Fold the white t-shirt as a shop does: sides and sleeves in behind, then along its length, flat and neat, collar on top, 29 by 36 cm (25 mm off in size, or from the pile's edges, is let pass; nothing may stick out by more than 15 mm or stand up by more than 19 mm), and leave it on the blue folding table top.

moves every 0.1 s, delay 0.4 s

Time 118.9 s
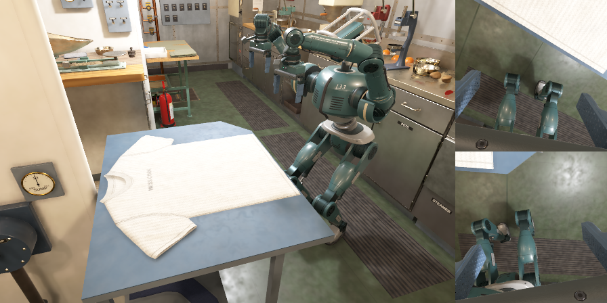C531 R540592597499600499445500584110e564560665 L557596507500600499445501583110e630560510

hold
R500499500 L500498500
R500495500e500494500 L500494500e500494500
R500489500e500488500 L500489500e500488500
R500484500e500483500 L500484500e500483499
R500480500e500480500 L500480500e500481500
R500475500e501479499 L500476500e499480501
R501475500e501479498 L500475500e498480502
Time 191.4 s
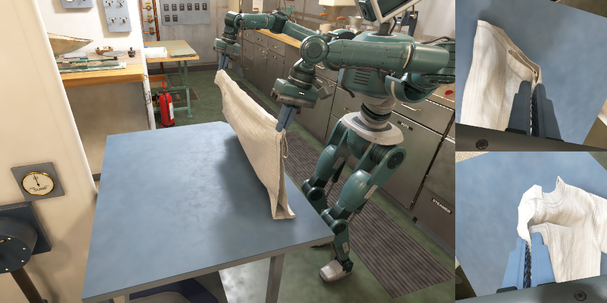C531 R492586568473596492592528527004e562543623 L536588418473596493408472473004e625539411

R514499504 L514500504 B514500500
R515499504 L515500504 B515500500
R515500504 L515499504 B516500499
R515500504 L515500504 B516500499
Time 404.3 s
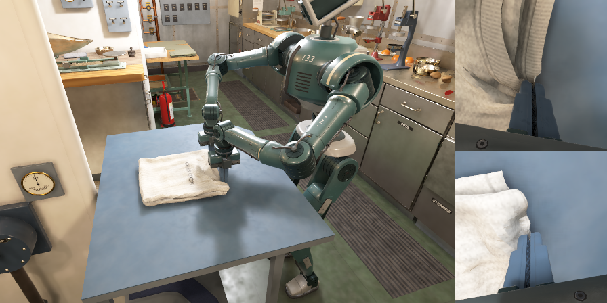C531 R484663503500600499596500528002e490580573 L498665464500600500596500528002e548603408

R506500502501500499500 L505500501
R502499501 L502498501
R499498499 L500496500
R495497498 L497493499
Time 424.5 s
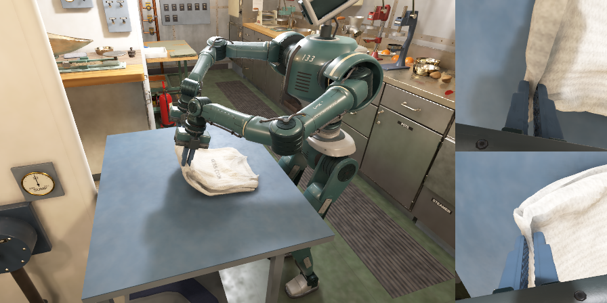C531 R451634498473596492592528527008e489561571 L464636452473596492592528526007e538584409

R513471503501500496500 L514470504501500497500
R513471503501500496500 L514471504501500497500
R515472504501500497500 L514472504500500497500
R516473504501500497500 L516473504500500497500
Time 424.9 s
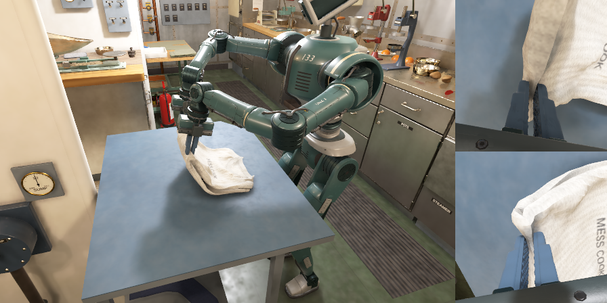C531 R455622500477597494593524527008e490554574 L469623453477597494593523527007e538579407

R516473504501500497500 L517473505501500496500
R517473504501500497500 L518473505501500496500
R519474505501500497500 L519474506501500497500e501480497
R520474506501500497500e503493504 L520474505501500497495e504472494
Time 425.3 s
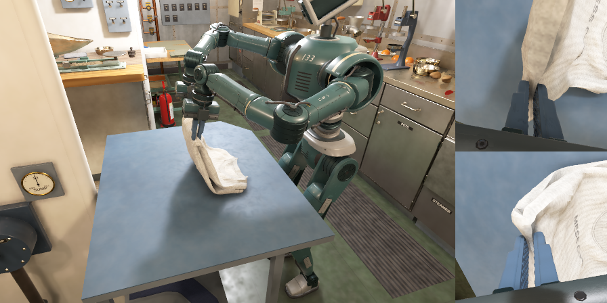C531 R462609502482598495594519527008e492548577 L475610455482598495594519527007e538573406

R520474506501500497500e507484505 L521474505501500497500e505469493
R520475505501501497500 L521475506501500497500e507467496
R520475505501501497500 L521476506501500497500e508467497
R521475506501500497500 L521476506501500497500e509468498
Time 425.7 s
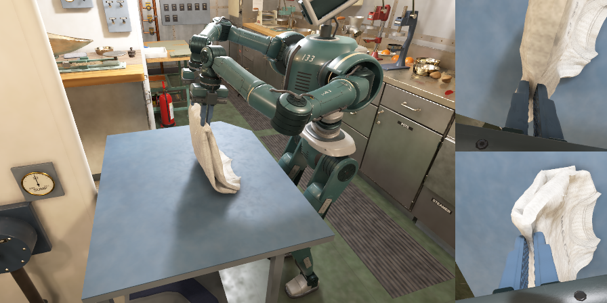C531 R470597504486599496595514528008e493543579 L484599458486599496595514527006e539565405

R521476506501500497500 L521476507e511467499
R522477506 L522476506500500498500e512468500
R522477506501500498500 L522477506500500497500e513469501
R520479505501500498500 L520480506e513473501
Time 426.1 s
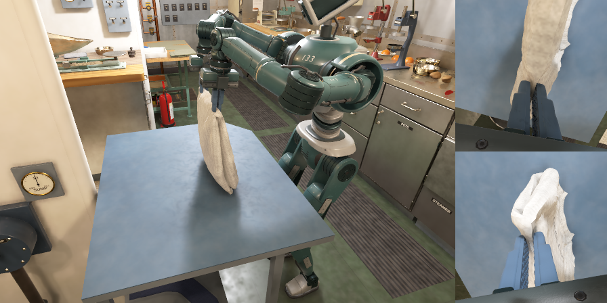C531 R479586506490600498596510527008e497536582 L493588460491600498596510528005e543550403

R517483504501500498500 L517483505501501498500e512478501
R513487503 L514488504e510484501
R509491503500500499500 L509492502e507489501
L504495501500500499500
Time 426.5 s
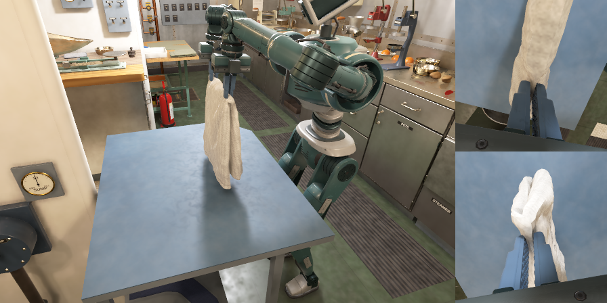C531 R489576509493600499596507527008e500531584 L502578463493600498596507528005e548537403

R501499500500500499500
hold
hold
hold
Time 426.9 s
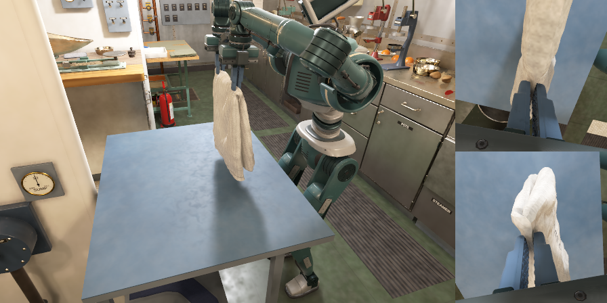C531 R493572510495600499596506527008e501529585 L507573464495600499596505528005e552531404

hold
hold
hold
L501500500
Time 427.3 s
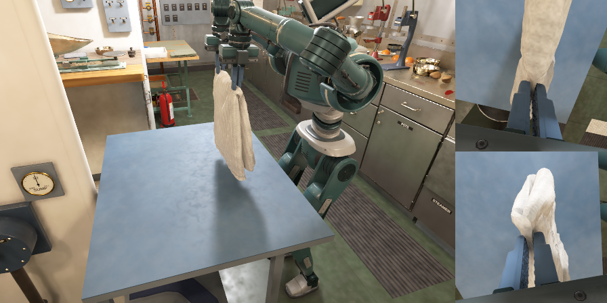C531 R493572510495600499596505527008e501529585 L507573464495600498596505528005e551531404

hold
hold
hold
hold
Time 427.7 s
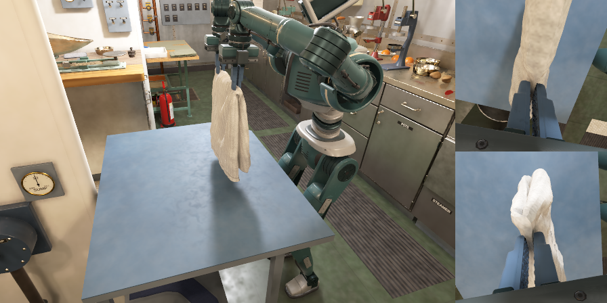C531 R493572510495600499596505527008e501529585 L507573464495600498596505528005e551532404

hold
hold
hold
hold
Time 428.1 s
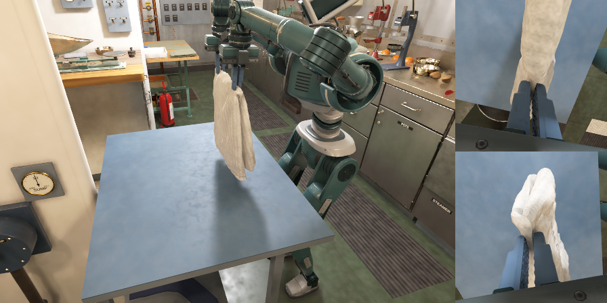C531 R493572510495600499596505527008e501529585 L507573464495600498596505528005e552532404

hold
hold
hold
hold
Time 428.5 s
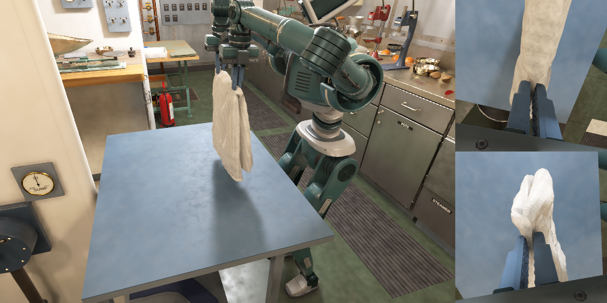C531 R493572510495600499596505527008e501529585 L507573464495600498596505528005e552532404

hold
hold
hold
hold
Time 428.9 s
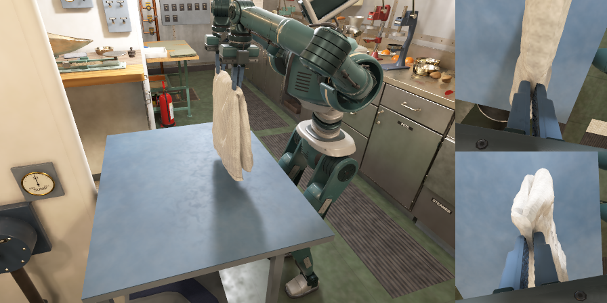C531 R493572510495600499596505527008e501529585 L507573464495600498596505528005e552532404

hold
hold
hold
hold
hold
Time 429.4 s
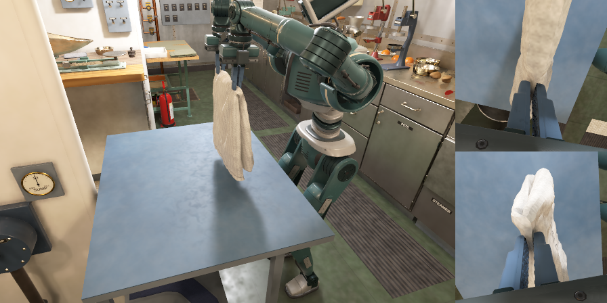C531 R493572510495600499596505527008e501529585 L507573464495600498596505528005e552532404

B497500500
B488500500
B474500500
B459500500
B449499500
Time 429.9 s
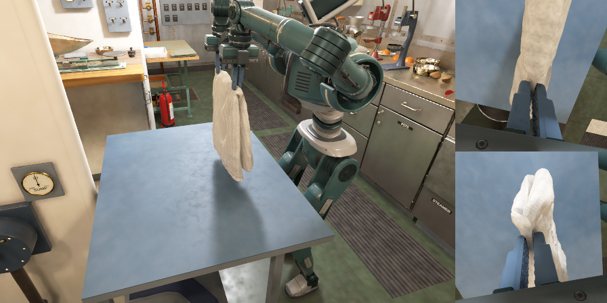C531 R493572510495600499596505527008e501529585 L507573464495600498596505528005e552532404

B444499500
B445499500
R499500500 B450500500
B460500500
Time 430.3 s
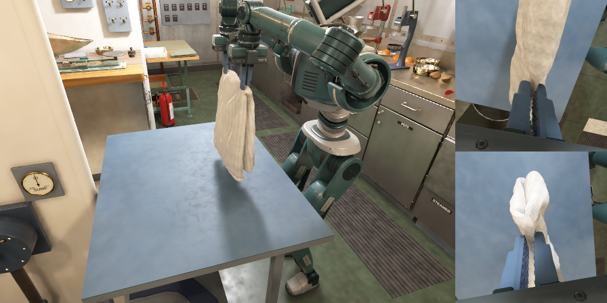C531 R506572514496600499596505527008e517529590 L519574468495600499596505528005e568532408

B473500500
B488500500
hold
hold
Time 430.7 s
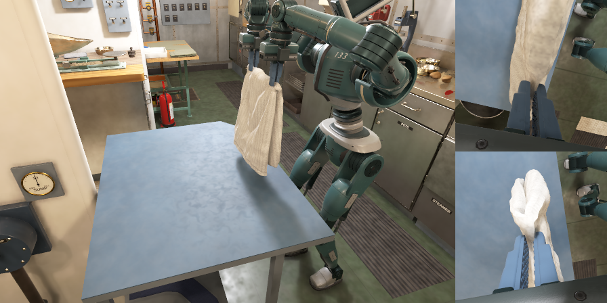C531 R529572521495600499596505527008e538529596 L543573475495600498596506528005e589531415

hold
hold
hold
hold
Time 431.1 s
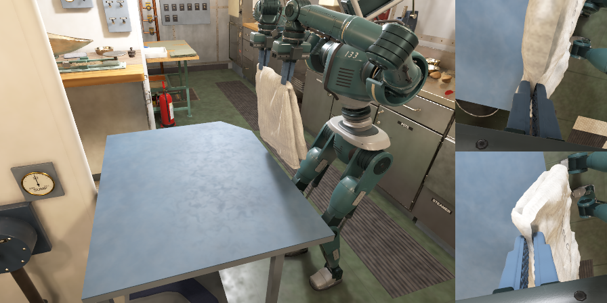C531 R533572522495600499596505527008e541529597 L547573476495600498596505528005e592532415

hold
hold
hold
hold
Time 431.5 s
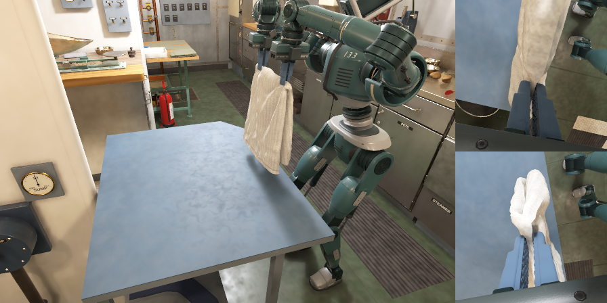C531 R533572522495600499596505527008e541529597 L547573476495600498596505528005e592532415

hold
hold
hold
hold
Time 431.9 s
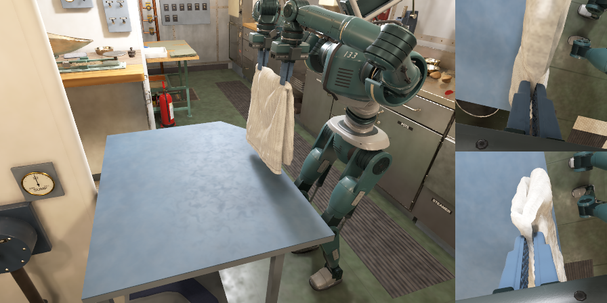C531 R533572522495600499596505527008e541529597 L547573476495600498596505528005e592532415

hold
hold
hold
hold
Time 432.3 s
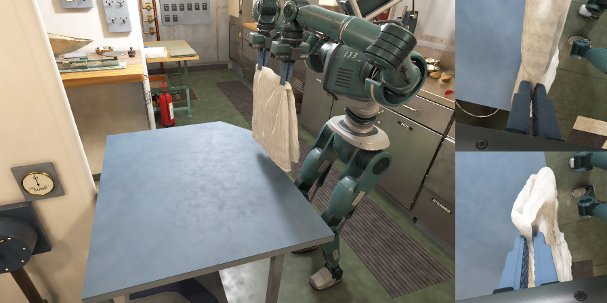C531 R533572522495600499596505527008e541529597 L547573476495600498596505528005e592532415

hold
hold
hold
hold
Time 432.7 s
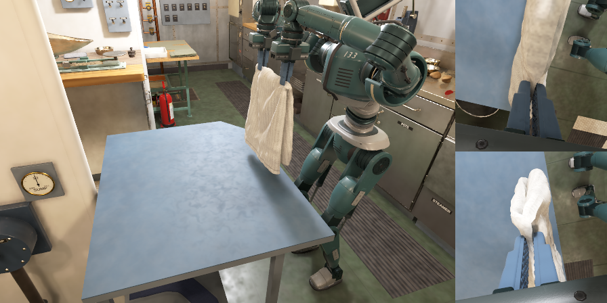C531 R533572522495600499596505527008e541529597 L547573476495600498596505528005e592532415

hold
hold
hold
hold
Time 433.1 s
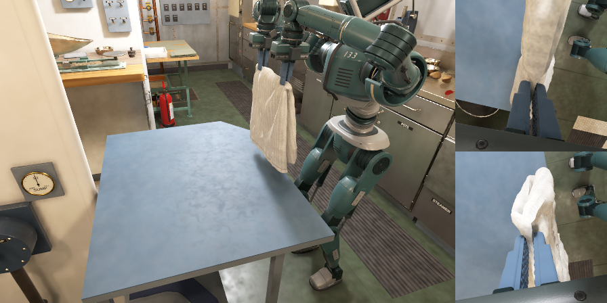C531 R533572522495600499596505527008e541529597 L547573476495600498596505528005e592532415

hold
hold
hold
hold
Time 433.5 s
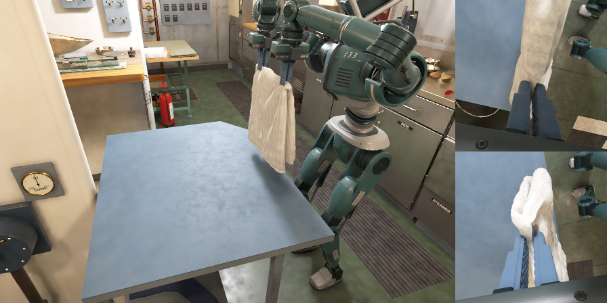C531 R533572522495600499596505527008e541529597 L547573476495600498596505528005e592532415

hold
hold
hold
hold
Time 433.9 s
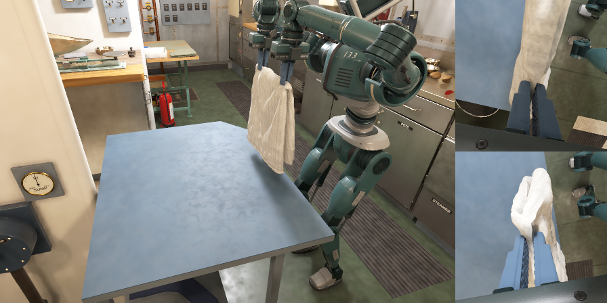C531 R533572522495600499596505527008e541529597 L547573476495600498596505528005e592532415

hold
hold
hold
hold
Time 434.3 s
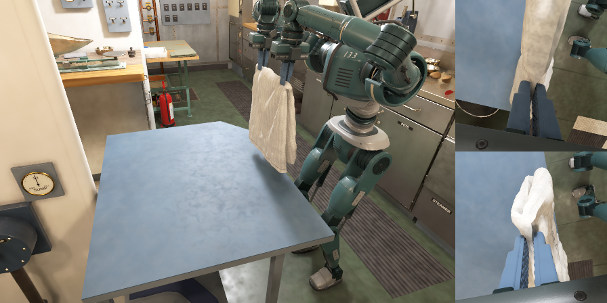C531 R533572522495600499596505527008e541529597 L547573476495600498596505528005e592532415

hold
R501500500 L501500500
R506500502 L507500502e505494500
R514500505 L514500504500500499500e510489499
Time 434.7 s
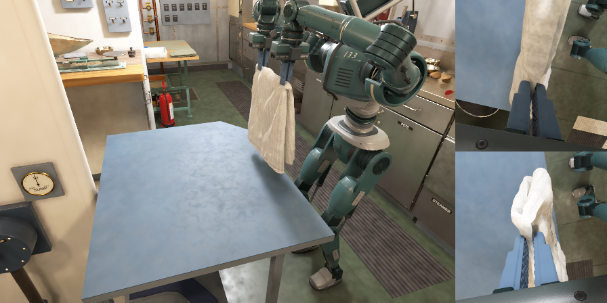C531 R533572522495600499596505527008e541529597 L547573476495600498596505528005e592532415

R523500508500500499500 L523500505e513487498
R529500509500500498500 L529501507500500498500e516485498
R533502510501500498500 L533502508501500498500e516488497
R534503511501500498500 L534503508501500498500e513493496
R530503509501500498500 L530504507501500497500e513490499
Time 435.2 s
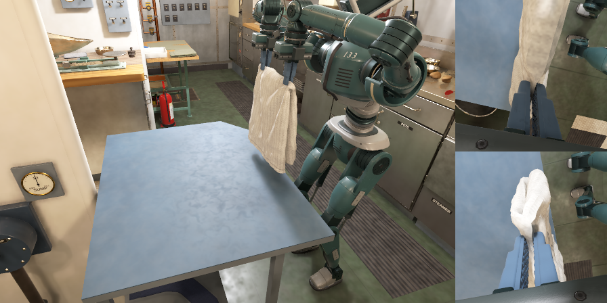C531 R539572524496600499596504527008e542528599 L553574477496600498596505528005e596528415

R523504507501500498500 L523505506e514486502
R513507505500500498500 L514507504500500498500e510489502
R507510503 L507510502e505494502
R504517501 L504517501e503496502
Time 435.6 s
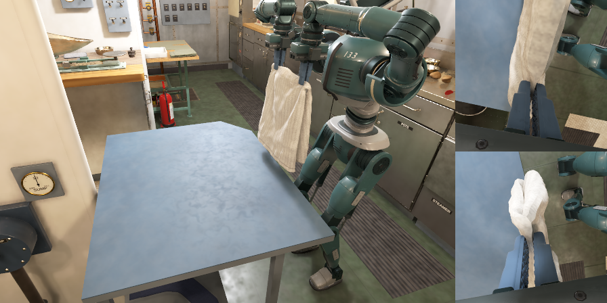C531 R553573528498600500596502528008e545527603 L567575481498600500596502528005e602523414

R503524500 L503524501e502495503
R503530501 L502531501e501493505
R502535501 L502535501e500491509
R502538501 L502538501e498488513
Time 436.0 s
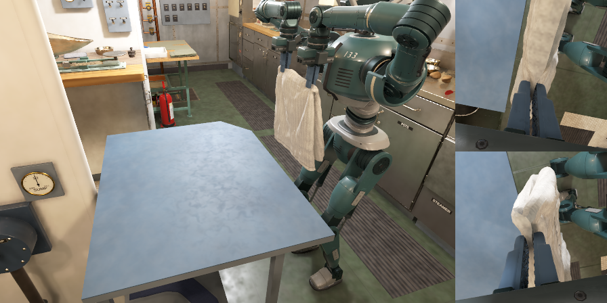C531 R558579530500600500596500528008e544528604 L571580482500600500596500528005e605519415

R502540501 L501539501e495486519
R502539501 L501539501e492485524
R501538501 L501538501e489485529
R501536500501500498500 L501536500501501498500e484492526
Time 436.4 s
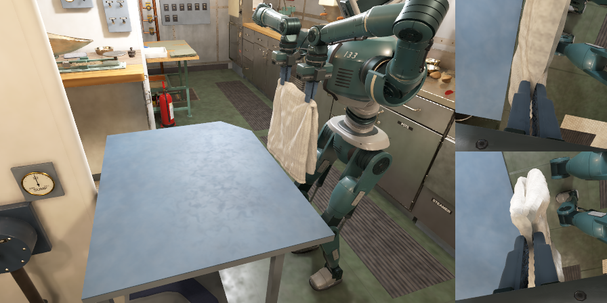C531 R559594530500600500596500528008e541534603 L573596483500600500596500528005e605515420

R500533500501500496500 L500533500501501496500e479502519
R497531499501500494500 L496532499502500494500e475514509
R493531498502500492500 L493531499503499491500
R490531497503500491500 L490530497503500490500
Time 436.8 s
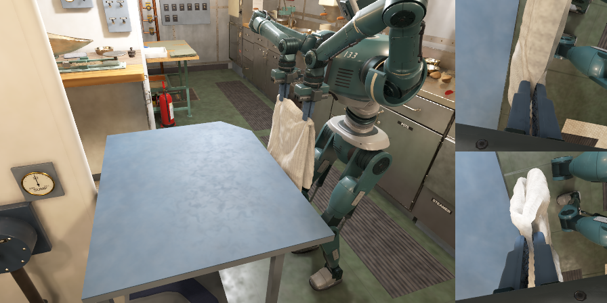C531 R559611531501600501596499528008e537541600 L573613483501600500596499528005e599510431

R487530496502500491500 L487529496502500491500e474535490
R485528496502500491500 L485528496502500491500e477538489
R484525496502500491500 L483525496503500491500
R483522495502500491500 L482522495503500491500
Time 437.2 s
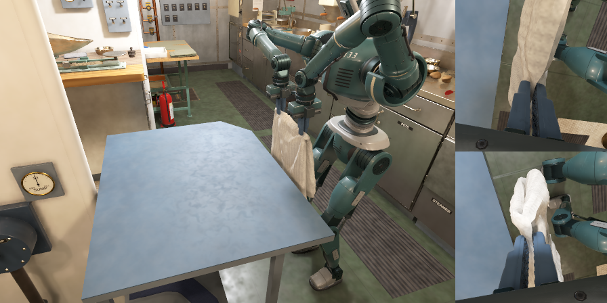C531 R557625530513599504595487527008e533551598 L570627482513599504595487528005e587519432

R481519495502500492500 L481519495502500492500
R479517494502500493500 L479517494502500493500
R477516494502500493500 L476516494502500493500
R474515493502500493500 L474515493502500493500e489534499
